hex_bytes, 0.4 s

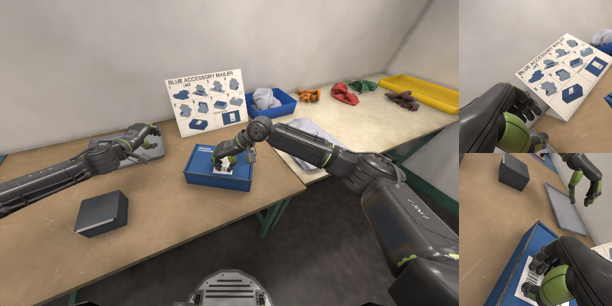R -20 482 382, -3 100 1, -99 -3 16, 21, tips 18 29 125, 21 65 126, 4 65 125, -12 66 122, -27 68 109. L -294 419 477, 10 81 58, -14 59 -80, 28, tips 15 -25 124, 21 -68 125, 3 -68 125, -12 -69 121, -27 -71 109. Base. Head 0 46. Camera 584, 0 72 69, 100 0 0

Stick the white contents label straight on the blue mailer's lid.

7E95795FD7B981293CAE97D58047FE80081880080080E7F68008198008008008007FC8027FF800800800B4D800800800800800800800800800800800800800800800800800800800800
